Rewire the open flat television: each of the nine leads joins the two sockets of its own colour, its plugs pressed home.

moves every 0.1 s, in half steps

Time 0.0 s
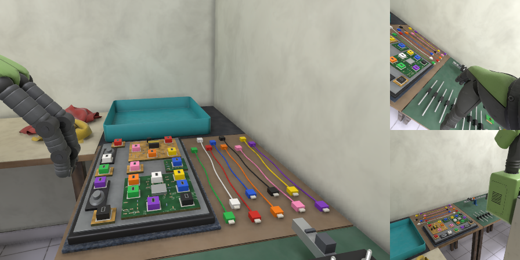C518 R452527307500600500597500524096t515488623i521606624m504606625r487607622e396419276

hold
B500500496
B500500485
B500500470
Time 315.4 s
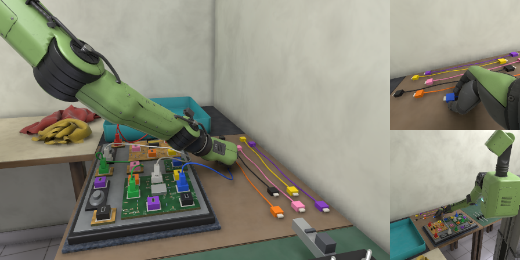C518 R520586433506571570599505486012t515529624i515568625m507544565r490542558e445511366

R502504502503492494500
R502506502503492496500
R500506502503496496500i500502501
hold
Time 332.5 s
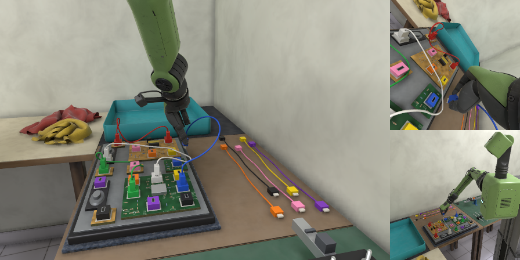C518 R491563420527596505479500598007t513530625i516560626m507545563r490543556e471459350

R536490514525550531500t502510497
R532494512529552533500t501510497
R530496511529548533500t500510497
R532498514528546535500
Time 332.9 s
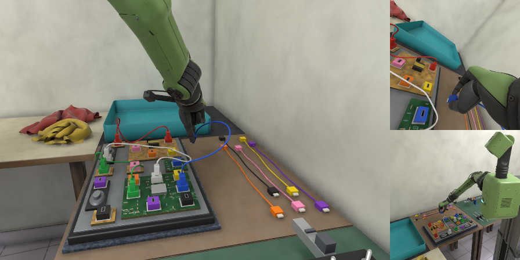C518 R497562423506598519519480596007t513530624i516560626m507545563r490543556e467468344

R532500514530546538500
R530502513530546538500
R530504511530544538500
R532504512532542540500t501511497i502490497
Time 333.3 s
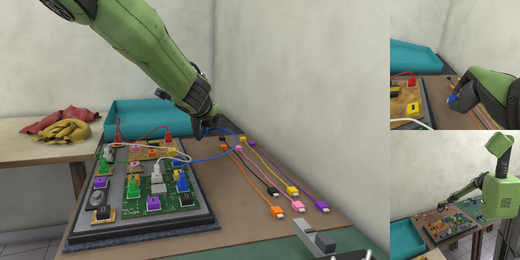C518 R503562426488590542556471578007t513530624i516560626m507545563r490543556e462480342

R532506514532542540500t501510497
R534508514532542540500
R534510516534540540500
R536516516534540538500t501510498
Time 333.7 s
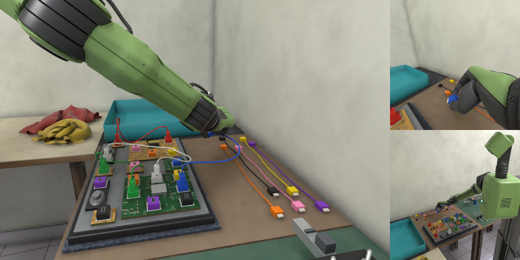C518 R510562430480571567584478549007t512530624i516560626m507545563r490543556e457493345

R541530519530544536500t504510498
R546548526525550531500
R538566525516548525500t504511497i501489496
R524576516506542521500t502513497i501487496
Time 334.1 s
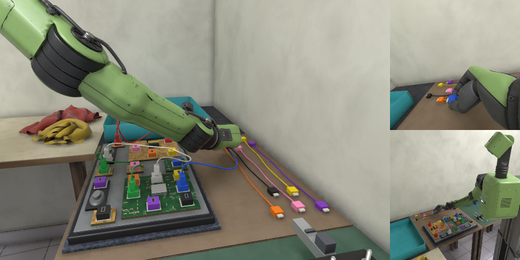C518 R518571435490556582598491518007t514530624i516560626m507545563r490543556e450507358

R511568508501532518500t502515496i502485495
R503550505498522512500t502517495i503484494
R500534500497514508500t502518495i503483494
R500518500497508504500t502512497i502488496
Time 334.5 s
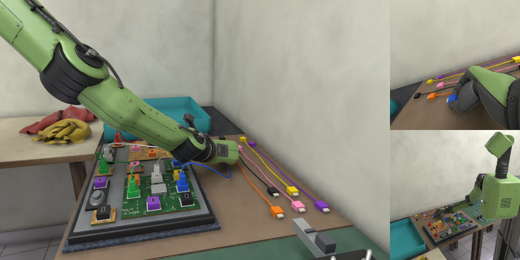C518 R519583436499556583600501500007t514530624i516559626m507545563r490543556e445512368

R500508500t502510498i501491497
Ri501490497
hold
hold
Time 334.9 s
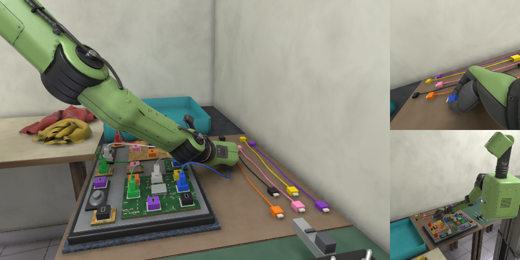C518 R519584436500556583600502499007t514530625i516560626m507545563r490543556e445513369

R500506500500502500500
R498512502
R498512502
R498510502500502498500
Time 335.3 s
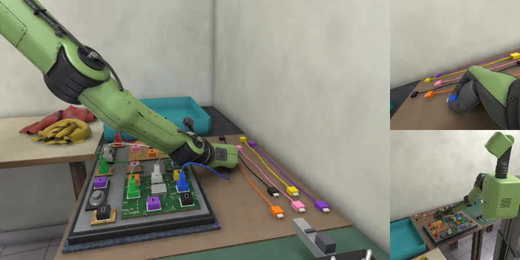C518 R519586436501556583600501498007t514530625i516560626m507545563r490543556e445513372

R500508502
R500506500
Rt501512497i502489497
Ri502488496
Rt501509498i501493498m500500502r500499502
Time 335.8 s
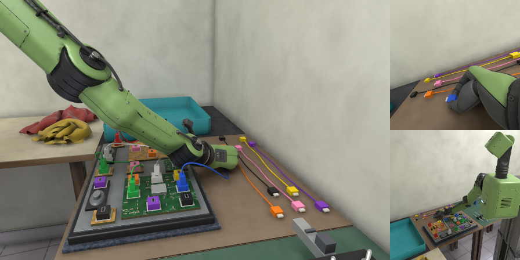C518 R519587436502556583600501497007t515530625i516559626m507545563r490543556e444513375

Rt501501499i500502499m500500504r500499504
Rt500496500i499509500m500498508r500498508
Rt500495500i499509500m499499509r500499506
Rt500495500i499508500r500499505
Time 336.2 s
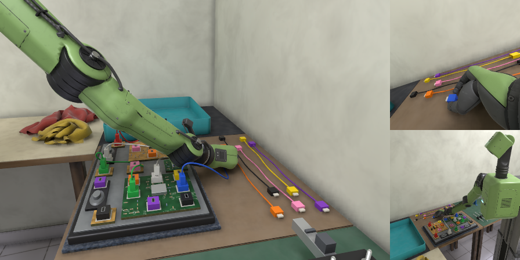C518 R519587437502556583600501497013t515527625i515567626m507543571r490540562e444513376

Rt500498500i500503500m500500502r500500504
Rm500500501r500500505
Ri500499500m500500501r500500506
Rr500501505
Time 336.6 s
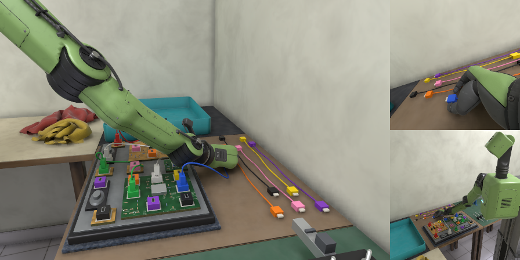C518 R520586437502556583600500497017t515525625i515569626m506543574r490538566e445513376

Rr499502505
hold
hold
Rr500502502
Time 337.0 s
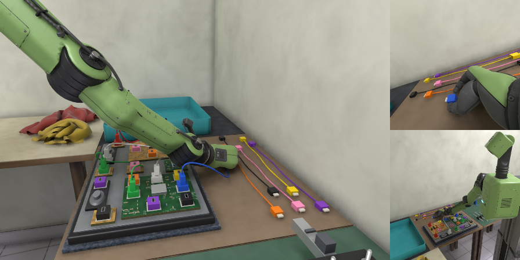C518 R520587437502557582600500497017t515525625i515569626m506543574r489540569e445513376

hold
R500488500503494496500t500501500r501501501
R502462500504482489500r501501500
R505428497506474487500r500500498
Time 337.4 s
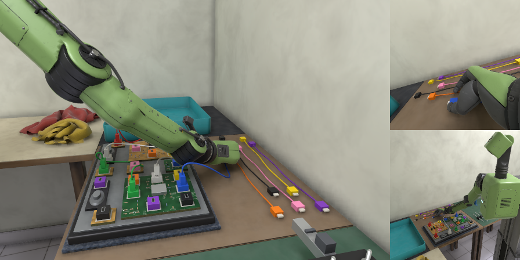C518 R520581437499555583600495505016t515525625i515569626m506543574r490541569e445513372

R506402487508472491500r500500497
R510394467501470492500r500499497
R516404444487470492500
R520428434479474492500
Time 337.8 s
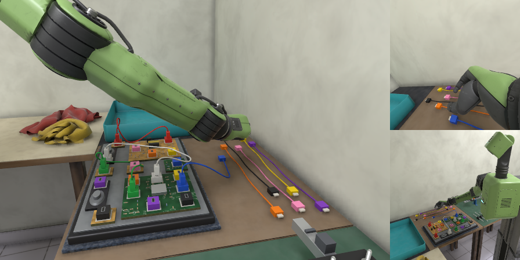C518 R522563430486558581597490523016t515525625i515569626m506543574r490540566e454500352

R519454438477478490500
R512478457481486491500
R505492481490494496500
hold
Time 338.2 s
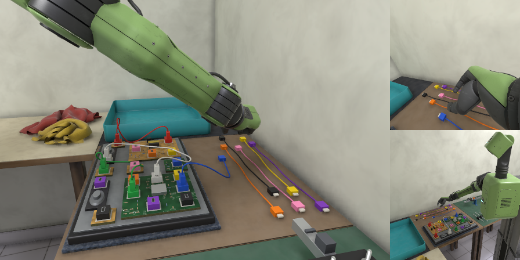C518 R525557420481568571593489535016t515525625i515569626m506543574r490540566e460488346

hold
R500500500
hold
hold
R498500500
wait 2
R500500500
hold
B500500505
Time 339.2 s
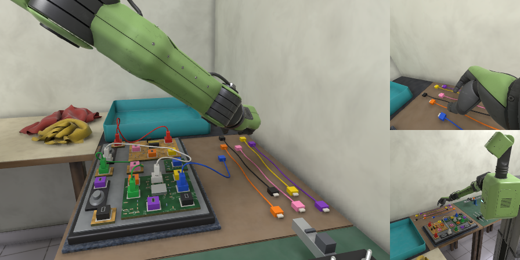C518 R525557420481568571593489535016t515525625i515569626m506543574r490540566e460488346

B500500520
R498500502 B500500537
B500500545
R497500504 B500500539
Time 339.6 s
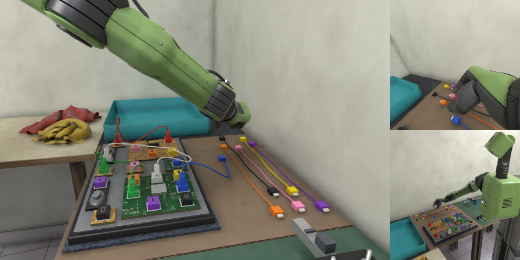C518 R519557436475568569589489544016t515525625i515569626m506543574r490540566e461488356

B500500523
hold
R503500494
hold
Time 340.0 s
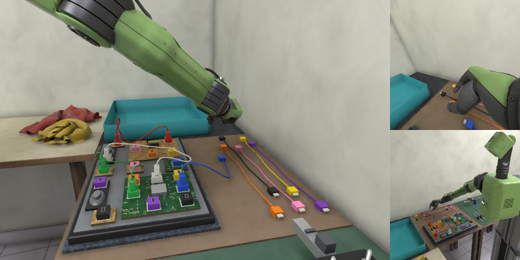C518 R516557443472568568587489547016t515525625i515569626m506543574r490540566e461488361

hold
hold
hold
R500510500e500510500
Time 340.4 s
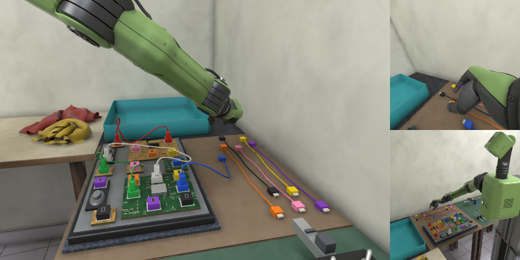C518 R516557443472568568588489547016t515525625i515569626m506543574r490540566e461488361

R500522500e500524500
R500528500e500528500
R500520500e500520500
hold
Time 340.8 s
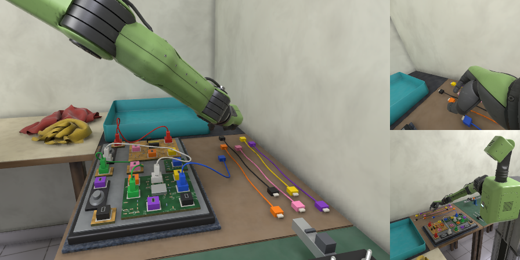C518 R516562443472568568588489547016t515525625i515569626m506543574r490540566e461493361

hold
hold
hold
hold
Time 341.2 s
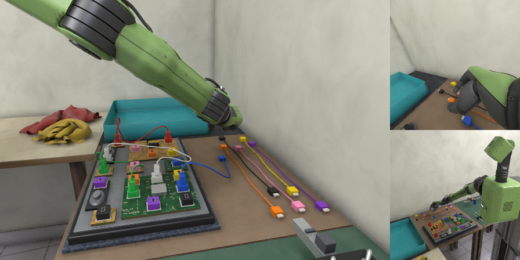C518 R516562443472568568588489547016t515525625i515569626m506543574r490540566e461493361

R505508483495504503500
R511516461490510508500
R516526442487518514500
R520534434487526516500
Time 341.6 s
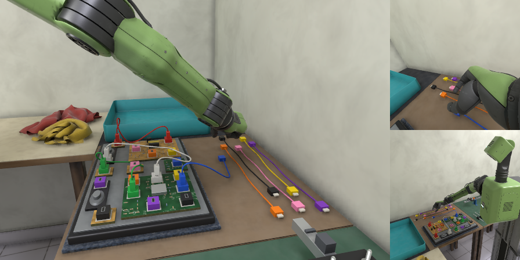C518 R519566433474571566592499539016t515525625i515569626m506543574r490540566e462491359

R516542442493528515500
R509546459500526512500
R504542478503520507500
R499532492503516505500
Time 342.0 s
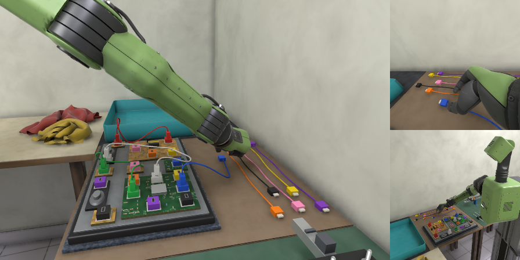C518 R521575426480569570597506522016t515525625i515569626m506543574r490540566e459496357

R498520498504510503500
R500510500502506502500
hold
R500500502
hold
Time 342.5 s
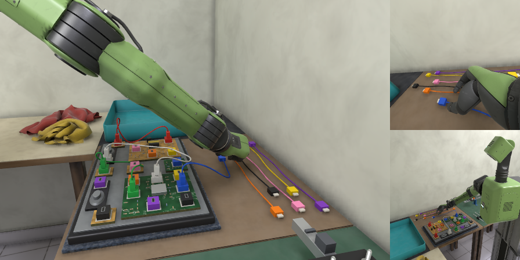C518 R521577426482568571598507518016t515525625i515569626m506543574r490540566e457499358

hold
hold
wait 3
R500508512503500496500
R498518524503502492500
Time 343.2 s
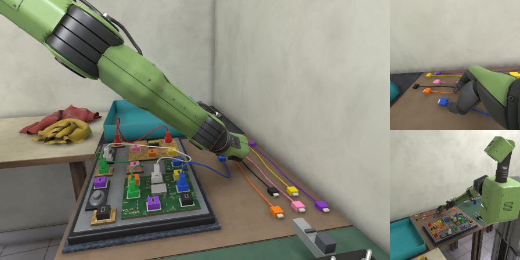C518 R521579428483567572598505518016t515525625i515569626m506543574r490540566e457500359

R496528534504504490500
R495530538504504489500
R494530535504502490500
R495526528503504492500
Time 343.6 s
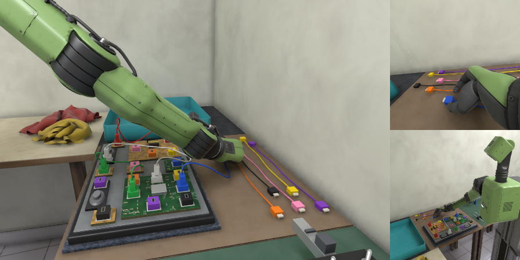C518 R520584434489566574599498516016t515525625i515569626m506543574r490540566e452509367

R497522518
R496516511500502498500
R499508506498502498500
hold
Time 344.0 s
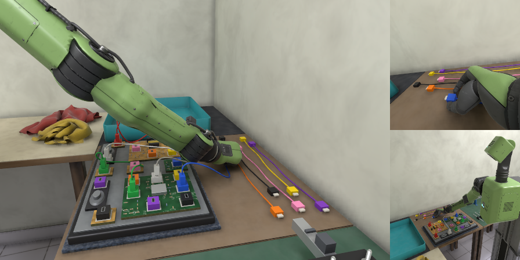C518 R520587437492566575599496514015t517526625i515569626m506543574r490540566e450512372

Rt497499500
hold
R500504502500500500500t496499500
Rt497504500i500495500
Rt498510500i501488500
Rt498505499i500495499
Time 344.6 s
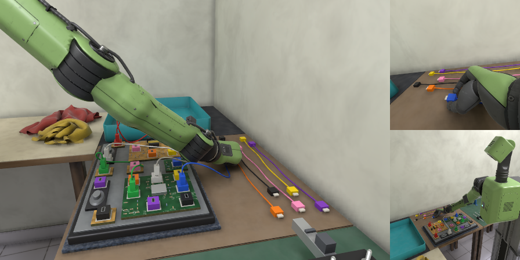C518 R520587437492566575599496514011t517528625i516564626m506543574r490540566e450512372

Rt499514496i501489496m500500497r500500498
Rt499520493i502483493r500500497
Rt499520493i503483494m500500497r500500497
Rt499519494m500500497r500500497
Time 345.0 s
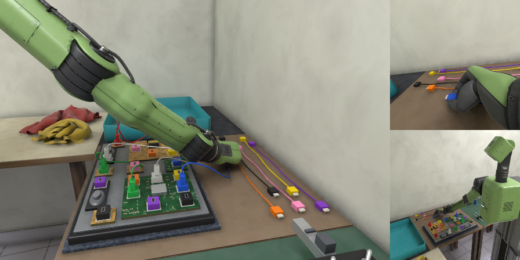C518 R520587437492566575599496514006t518532624i516561625m506544571r490540563e450512372

Rm500500497r500500497
Rm500500497r500500497
Rm500500497r500500497
hold
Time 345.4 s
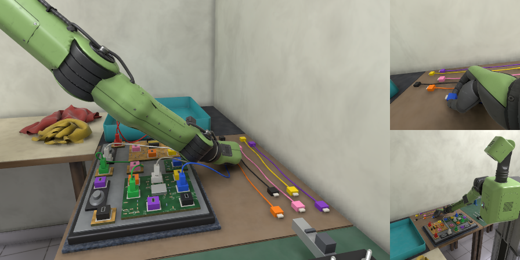C518 R520587437492566575599496514006t518532624i516561625m506544567r490540559e450512372

Rm500500497r500501497
R500494500e500492500
R500476498m500500497e500474500
R500458500t500515495i502485495m500501498r500501499e500458498
R498446500t500510498i501491498m500501498e503450492
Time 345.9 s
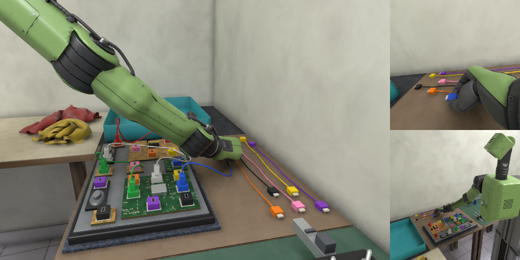C518 R520582437492566574599496514006t516532624i516562625m507544564r490541557e450507372

R498444500t500508498i500493498m500501499r500502499e504448487
R498446498e504450490
R498458498t501508498i501492498e500458502
R500472500e493468515
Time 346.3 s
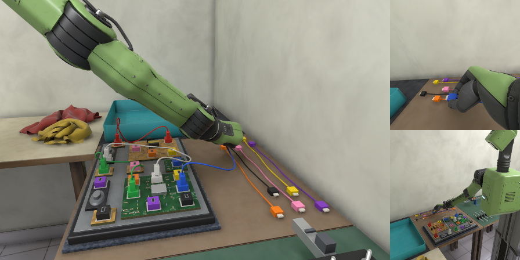C518 R520571437492566574599496515007t516532624i515563625m507545563r490543556e450496371

R498488502
hold
hold
hold
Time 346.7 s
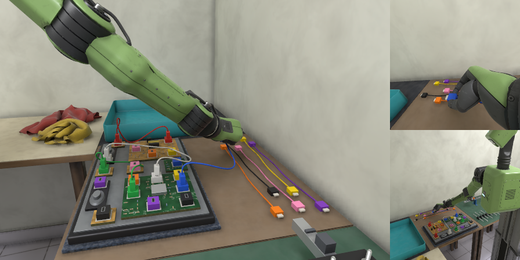C518 R520570437492566574599496514007t516532624i515563625m507545563r490543556e449495372

hold
R500472500499488494500
R498444498498472487500
R482430487492458486500
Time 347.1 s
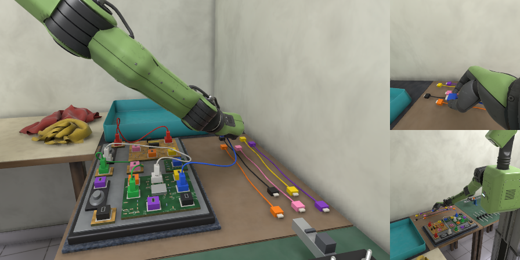C518 R520566437489567574598493520007t516532624i515563625m507545563r490543556e452491368

R464434475484448485500t501510497i501490497
R452454473475446481500t502512496i502488496
R448480475470450476500t502514496i502486496
R451494477468452472500t502515495i503484495
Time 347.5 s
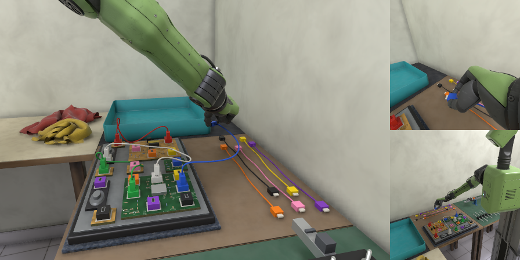C518 R510555431474581552579487560006t517532624i515562625m507545563r490543556e460475356

R459500481471454469500t501517494i503483494
R462502483471454467500t501518494i503482493
R462504483472454465500
R464504486474452465500
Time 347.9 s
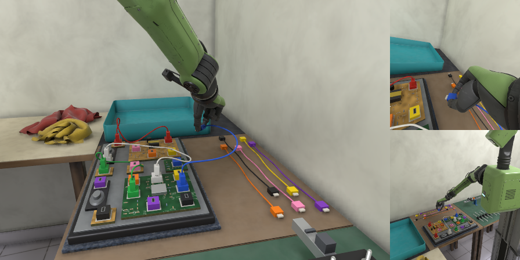C518 R502557426483595525550486585006t517533624i516562625m507545563r490543556e465464354

R464506486475452467500t501516495i503484495
R464506484475452467500t501518494i503483494
R464508484477450470500t501516495i502484495
R463508481477450470500t501517494i502482493
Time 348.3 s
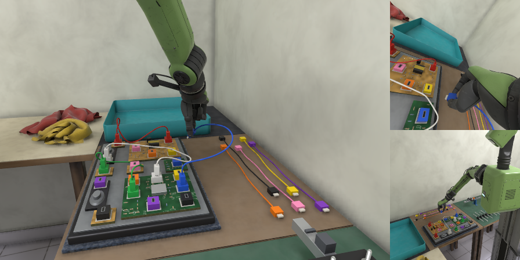C518 R496558422500600507518494598006t517533624i516562625m507545563r490543556e468456357

R461510479479450470500t501515495i502485495
R457514478482454475500t500509497i501490497
R459516477487462480500t500507498i501492498
R471520479496482487500
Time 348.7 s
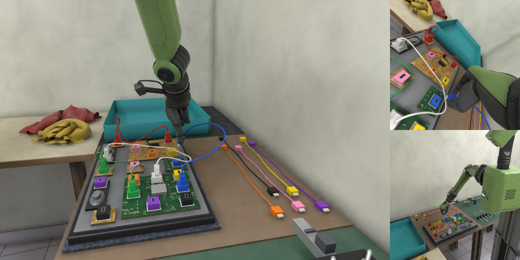C518 R488561417520598496483508598006t517532624i515562625m507545563r490543556e470451359

R482520485505500495500
R491514492506506501500
R497508495504504501500
R500504500502502500500
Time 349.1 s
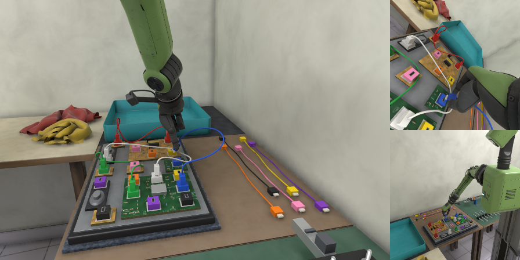C518 R485565415524597498481506598007t517532624i515562625m507545563r490543556e467456353

R500502502502502500500
hold
hold
hold
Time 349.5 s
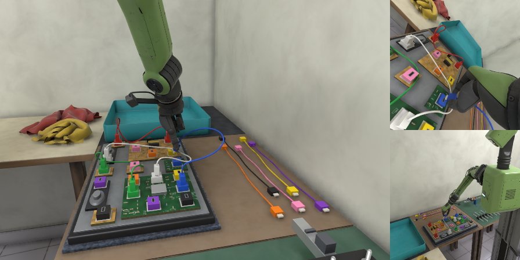C518 R485565415524597499482505598007t517532624i515562625m507545563r490543556e467457353

R506506499508500501500
R512514500516500501500
R508518499515500497500
R504518501508500491500
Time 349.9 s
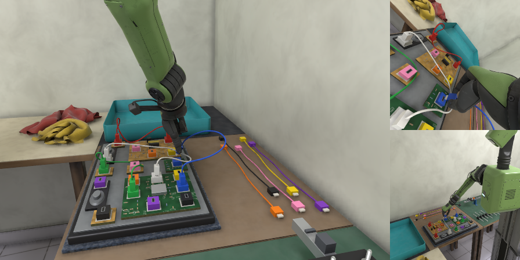C518 R487568415524597507482498598007t517532624i515562625m507545563r490543556e463463349

R500514502504502490500
R498512502501502492500
R498508500
R498504500
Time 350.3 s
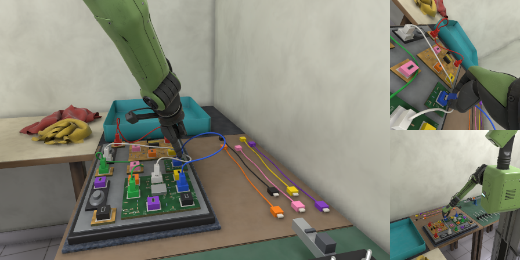C518 R487570415530595508482497598007t517532624i515562625m507545563r490543556e460468347

R498504498500500498500
R496504497
R496502499500500500500t500509498i501491497
R494500499t501511497i502489496
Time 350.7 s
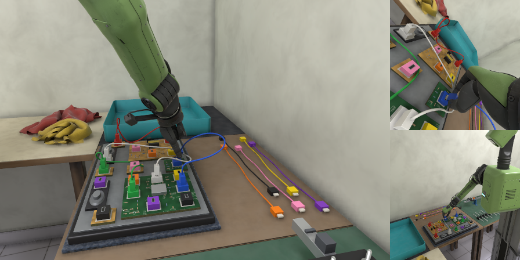C518 R487571415530595508482497598007t516532624i515562625m507545563r490543556e460469346

R494500497500500502500t502513497i502487496
R492500497t502515495i502486495
R492502499500500502500t503517495i503484495
R490502498t503518494i503482494
